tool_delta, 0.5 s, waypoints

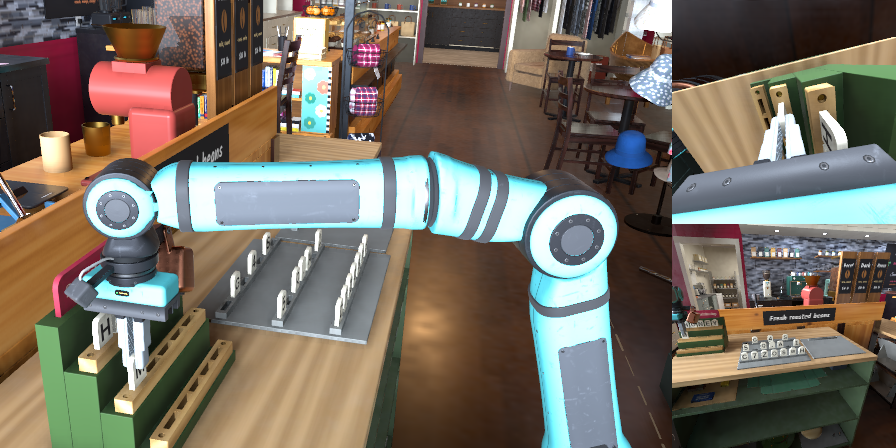R -245 489 735, -1 100 -1, -98 -1 18, 7. Base. Camera 624, 2 36 93, 100 -5 0

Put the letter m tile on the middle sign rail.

R500500503500500500513
